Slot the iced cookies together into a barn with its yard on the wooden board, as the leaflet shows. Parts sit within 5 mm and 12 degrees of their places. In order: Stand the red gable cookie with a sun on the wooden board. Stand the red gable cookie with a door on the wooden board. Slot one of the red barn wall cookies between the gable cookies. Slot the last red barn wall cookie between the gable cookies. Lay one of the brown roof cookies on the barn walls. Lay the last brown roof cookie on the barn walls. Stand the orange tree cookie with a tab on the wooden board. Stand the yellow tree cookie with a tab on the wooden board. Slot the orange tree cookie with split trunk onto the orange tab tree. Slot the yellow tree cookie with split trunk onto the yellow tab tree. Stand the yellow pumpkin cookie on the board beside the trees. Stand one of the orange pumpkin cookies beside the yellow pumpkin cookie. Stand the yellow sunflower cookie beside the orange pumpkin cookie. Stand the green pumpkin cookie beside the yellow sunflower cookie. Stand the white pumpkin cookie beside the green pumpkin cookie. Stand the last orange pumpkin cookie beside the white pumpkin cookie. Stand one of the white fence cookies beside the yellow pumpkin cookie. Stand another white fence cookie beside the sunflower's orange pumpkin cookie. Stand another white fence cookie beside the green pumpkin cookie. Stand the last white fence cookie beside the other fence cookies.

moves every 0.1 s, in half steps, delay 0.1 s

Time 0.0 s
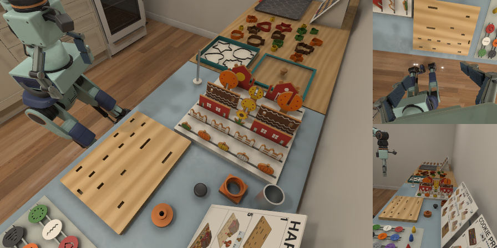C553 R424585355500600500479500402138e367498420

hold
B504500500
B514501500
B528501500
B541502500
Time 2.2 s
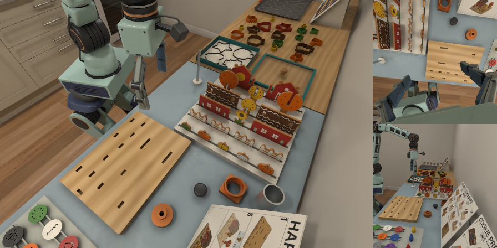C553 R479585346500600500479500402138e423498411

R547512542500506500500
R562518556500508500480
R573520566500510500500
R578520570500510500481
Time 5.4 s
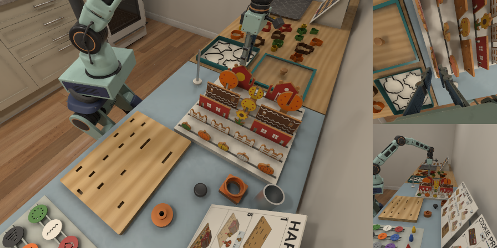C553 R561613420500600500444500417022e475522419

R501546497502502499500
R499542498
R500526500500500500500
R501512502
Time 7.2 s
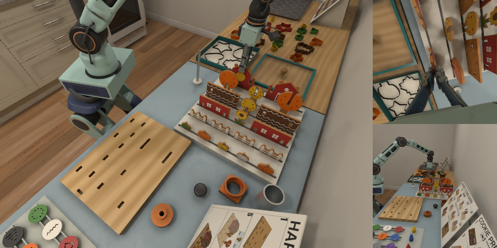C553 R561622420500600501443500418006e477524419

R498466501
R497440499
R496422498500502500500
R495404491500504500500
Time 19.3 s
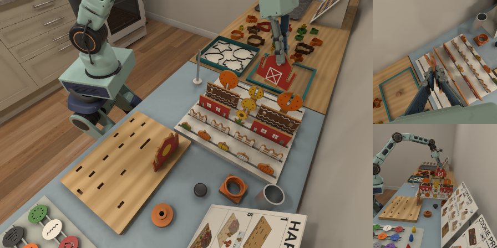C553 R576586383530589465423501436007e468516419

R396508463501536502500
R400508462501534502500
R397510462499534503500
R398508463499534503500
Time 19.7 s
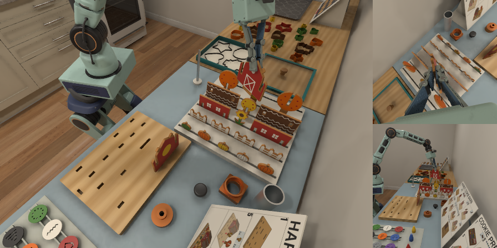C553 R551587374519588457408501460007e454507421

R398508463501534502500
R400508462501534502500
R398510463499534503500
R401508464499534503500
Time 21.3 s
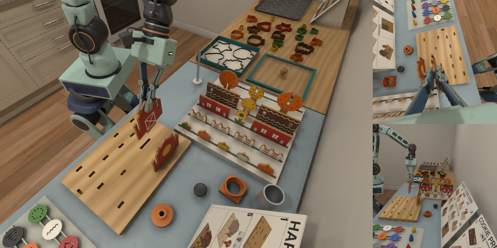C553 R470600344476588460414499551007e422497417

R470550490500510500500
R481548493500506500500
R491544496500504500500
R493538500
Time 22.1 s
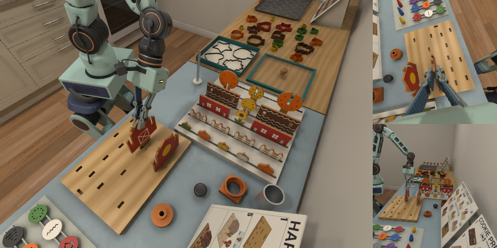C553 R463616342473588462418499557007e431499415

hold
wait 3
R500502500
R500506500
R500508500
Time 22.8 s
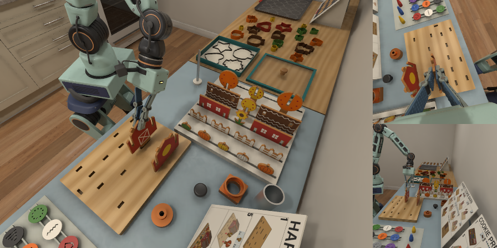C553 R463617342473588462418499557007e432499415

R499508498
R499508498
R500508500
R501510502
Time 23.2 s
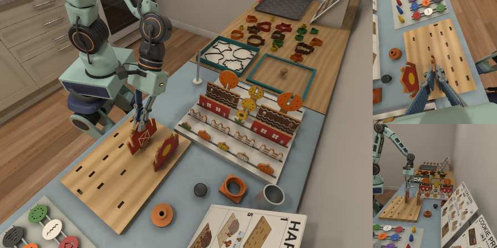C553 R463619342473588462418499557007e433500414

R500510500
R500508500
R500508500
hold
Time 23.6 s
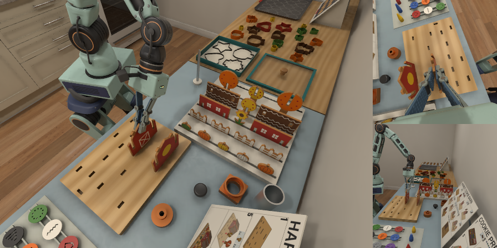C553 R463621342473588462418499557007e435500414

R500502500
R498500501500500500505
hold
R500500500
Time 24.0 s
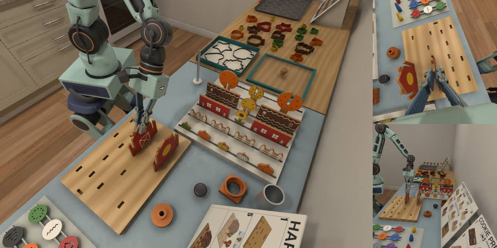C553 R463622342473588462418499557007e436500414

hold
hold
hold
R504486507500500500510
R508470514
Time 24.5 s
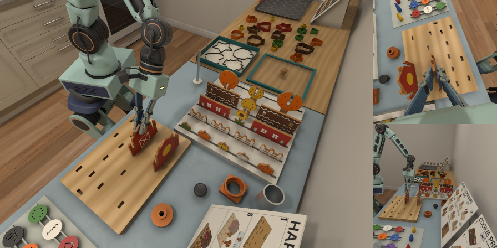C553 R463622342473588462418499557012e436500414

R516448523
R522436529500498500500
R533442531503490501500
R540460532508480502500
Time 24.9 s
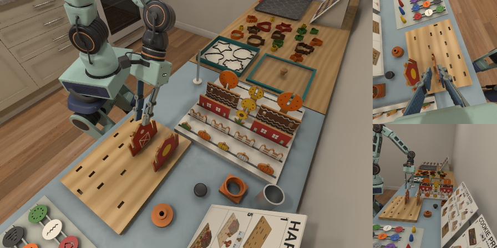C553 R467611346474588461417500556022e428498416

R545482529511472503500
R549498526511466503500
R548506525511464503500
R551508525514464503500
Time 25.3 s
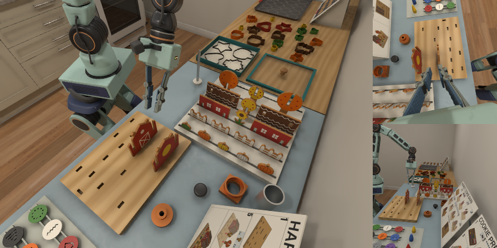C553 R476606353480591463408495539022e425498417

R551510525514464503500
R548512525513466502500
R547512523512466500500
R548512525513464502500
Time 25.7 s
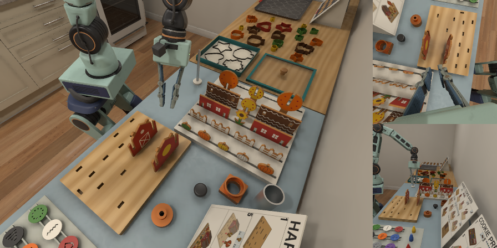C553 R485608357486593466402490516022e429499418

R548512525513464502500
R548512525513466502500
R548514525513466502500
R548514525513466502500
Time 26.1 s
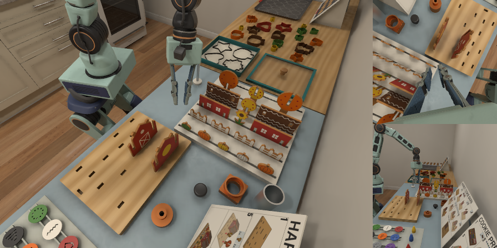C553 R497611363493596473402489485022e434500417

R547514523512466500500
R544512522512468500500
R542514523513468502500
R541512522513470502500
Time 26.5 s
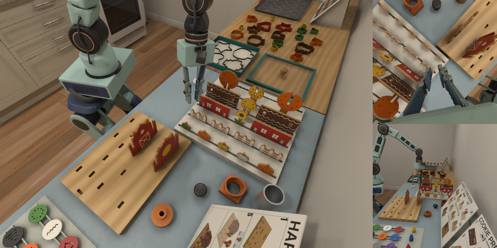C553 R507614369497598481409490460022e440502416

R540512520510472501500
R537514519510472501500
R537514519510472501500
R535514519509474499500
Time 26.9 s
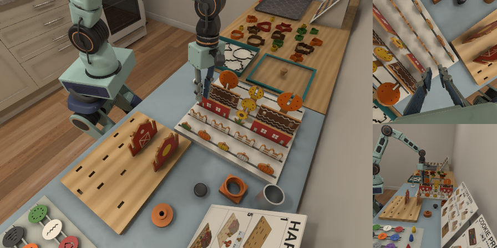C553 R515617373499599488418492443022e447504414

R533514520509476499500
R531514516509476499500
R530518515508476502500
R527518514507480500500
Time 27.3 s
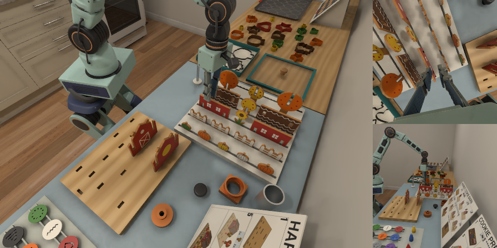C553 R522620377500600495431496428022e452507411

R523520512506486499500
R516520507504488500500
R508512505
hold
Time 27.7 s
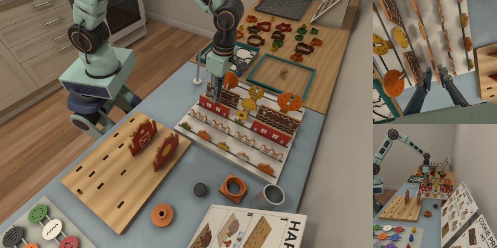C553 R528625380500600500443500418022e458510409

hold
hold
hold
R500508500
R497518499499500498500
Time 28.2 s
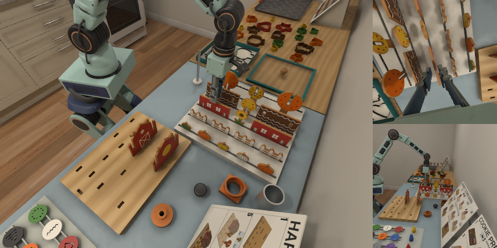C553 R528625380500600501443500418022e458510409

R497532499
R500538500
R500534500
R500524500
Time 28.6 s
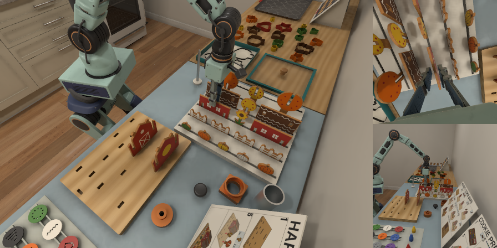C553 R528631380500600500443500418022e460512408

hold
hold
R500500500
R500500500500500500485
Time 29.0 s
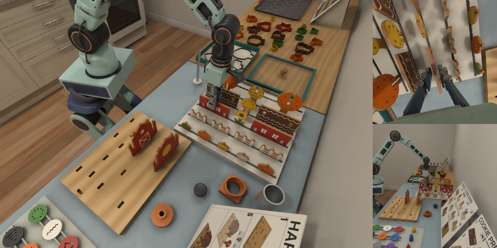C553 R528634380500600500443500418022e461513408

hold
hold
hold
hold
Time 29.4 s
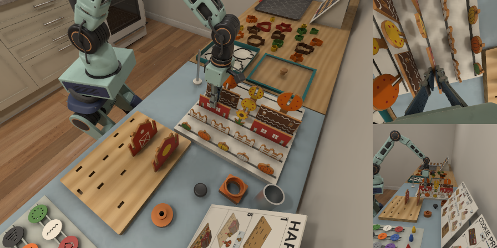C553 R528634380500600500443500418006e461513408

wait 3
R500486500
R500468500
R499452498
R492444495
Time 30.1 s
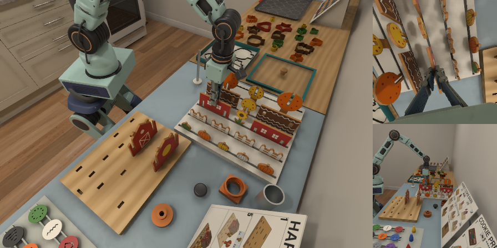C553 R528630380500600500443500418006e460512408

R476436480
R457432460
R442440446
R432452438
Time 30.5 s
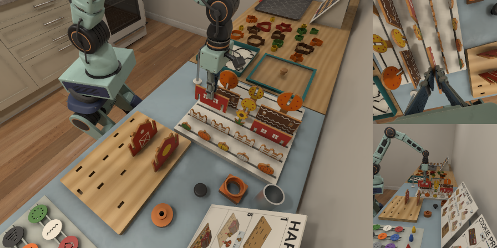C553 R521616374501600500443501418006e451507409

R426460432
R423464432
R423468432
R425470431
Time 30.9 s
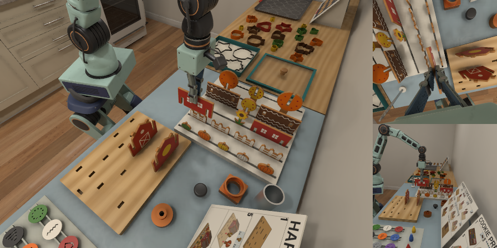C553 R507608361501600500443501418006e440503408

R422470430499500503500
R423470432
R427470434
R427474434
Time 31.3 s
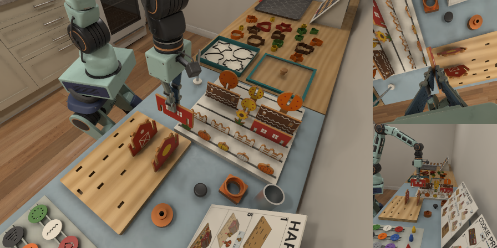C553 R489600344500600500443501418006e433501406

R432482438
R436490441
R441502445
R447514451
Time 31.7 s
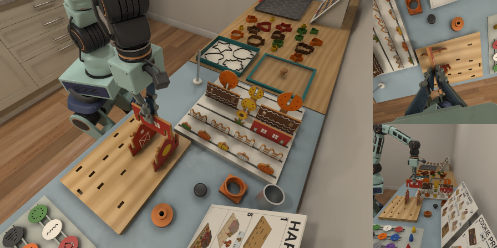C553 R474597331500600501443501418006e430501404

R459530464
R473538474
R487538487
R494530494
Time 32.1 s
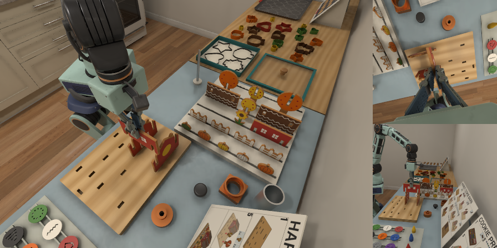C553 R467604324500600501443501418006e432502399

R499522498
R500514500
R500506500
hold
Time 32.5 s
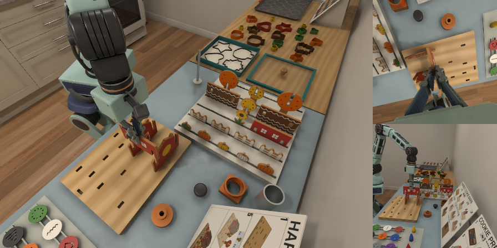C553 R466608324500600500443500418006e433503397

hold
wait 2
R501508502
R499516503
R498524501
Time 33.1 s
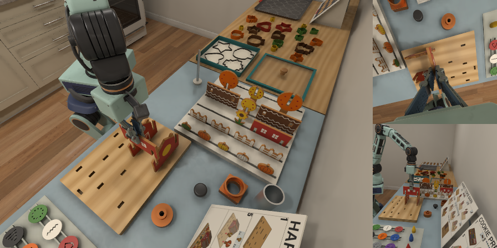C553 R466608324500600500443500418006e433503397

R499530498
R500534500
R502534499
R501532502
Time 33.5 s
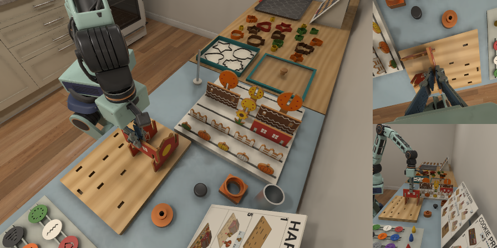C553 R466615324500600500443500418006e435504395

R500532500
R500534500
R500534500
R500534500
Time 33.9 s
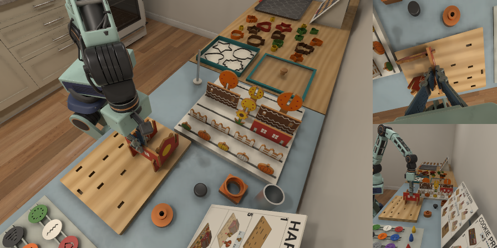C553 R466622324500600500443500418006e437505393

R500534500
R500528500
R500522500
R500512500
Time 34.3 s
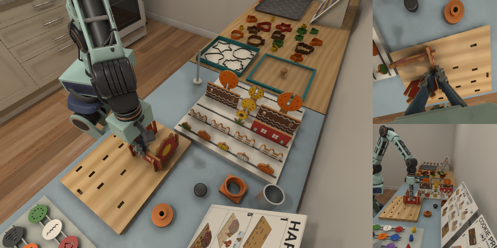C553 R466629324500600500443500418006e439507390

R500506500500502500505
hold
hold
hold
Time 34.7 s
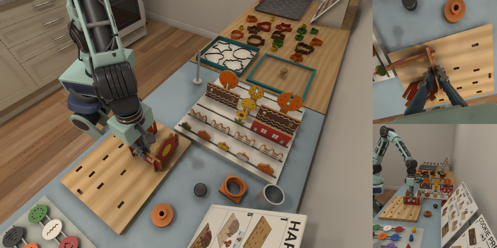C553 R466631324500600500443500418012e440508389

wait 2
R500484500500500500510
R500466500
R500442500
R505426501
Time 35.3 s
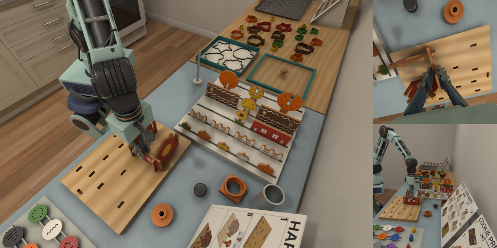C553 R466629324500600500443500418015e439507391

R529422508499498498500
R556428515498498497500
R581450521498500497500
R594472525497500495500
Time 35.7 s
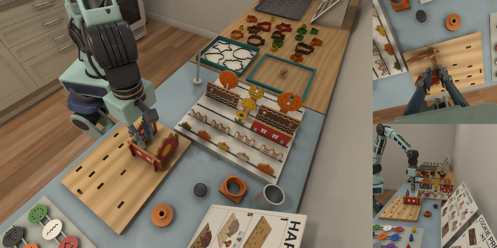C553 R470613325501600499443500418022e435503397

R603490527496500493500
R601502528496500493500
R603508527496500493500
R604508526496500493500
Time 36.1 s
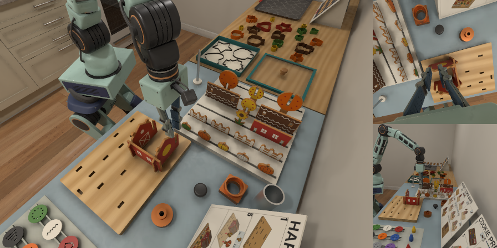C553 R493608331505600496443500418022e440505399

R603508527495500491500
R603510527495500491500
R600510526495500491500
R602510525496500493500
